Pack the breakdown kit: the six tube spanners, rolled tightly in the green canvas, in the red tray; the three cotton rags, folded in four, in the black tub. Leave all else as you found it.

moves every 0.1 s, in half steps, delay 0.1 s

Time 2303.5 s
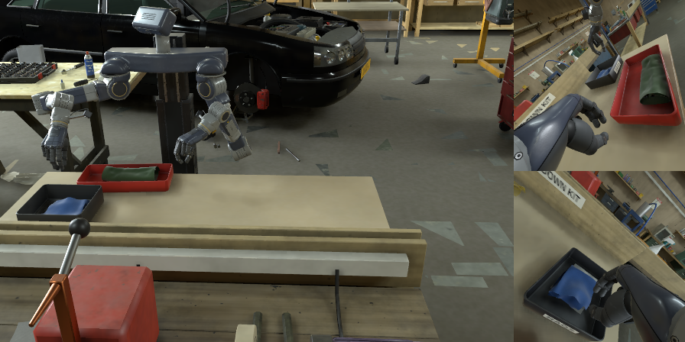C525 R321696669499600494494493400022t515528624i523566625m506566625r490540566l479539559e278665761 L427709706478596484579527555014t515468624i524439625m506439625r490460566l478461560e481724771

R478506491496482499500e494510519
R467508486497474497500
R464510483496468499500
R460512482494466497500
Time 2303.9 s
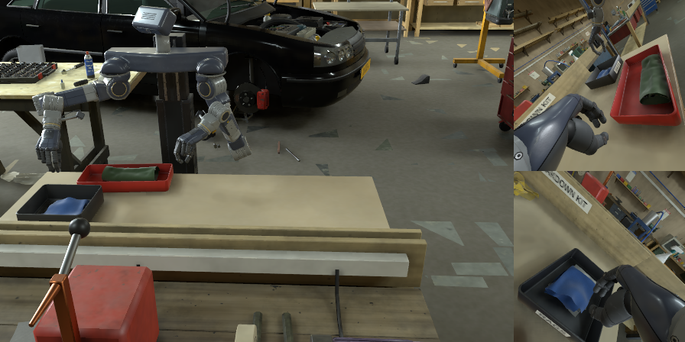C525 R315698666502600491512491401022t515528624i523566625m506566625r490540566l479539559e277669765 L427708706478596484579527555014t515468624i524439625m506439625r490460566l478461560e481724771

R460512482494466497500
R460512482494466497500
R461510480493466499500
R461512480493466499500
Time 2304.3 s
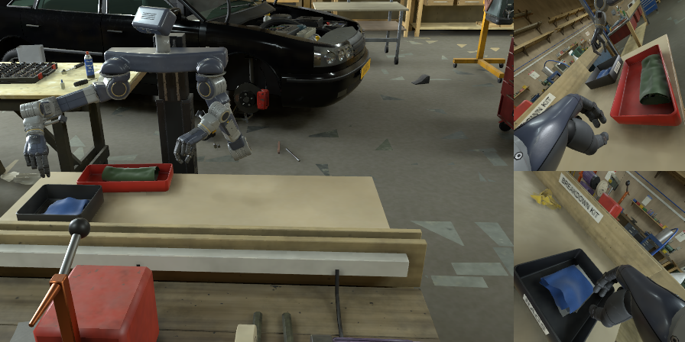C525 R306701661507599488537486408022t515528624i523566625m506566625r490540566l479539559e279674764 L427709706478596484579527555014t515468624i524439625m506439625r490460566l478461560e481724771

R460512482494466497500
R460512482496466499500
R461512480494466500500
R465510482493468499500
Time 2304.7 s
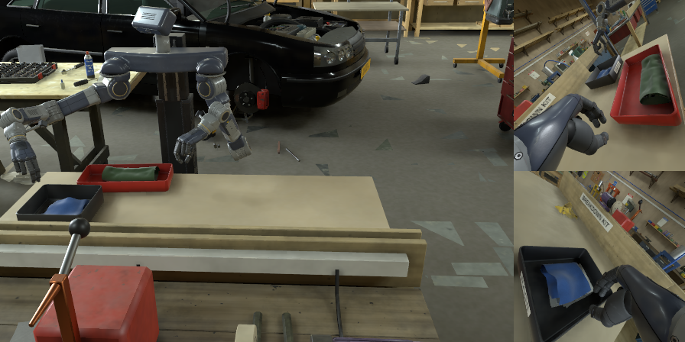C525 R297704656512598487559482421022t515528624i523566625m506566625r490540566l479539559e283676756 L427708706478596484579527555014t515468624i524439625m506439625r490460566l478461560e481724771

R468510484494472500500
R474508490497478500500
R484502494497486500500
R493500499
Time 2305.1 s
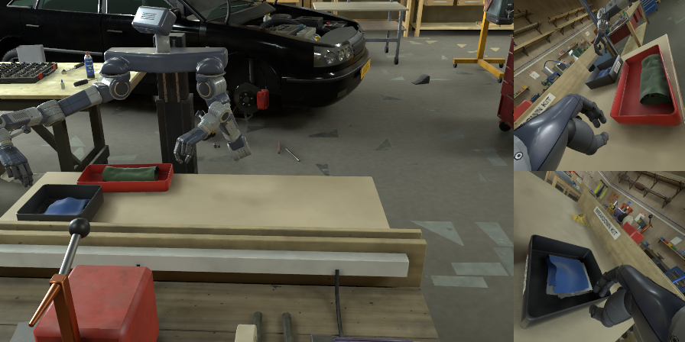C525 R291706653515598486571479433022t515528624i523566625m506566625r490540566l479539559e287672747 L427709705478596484579527555014t515468624i524439625m506439625r490460566l478461560e481724771

R499498501
R503498503500500500500
hold
R501498501
hold
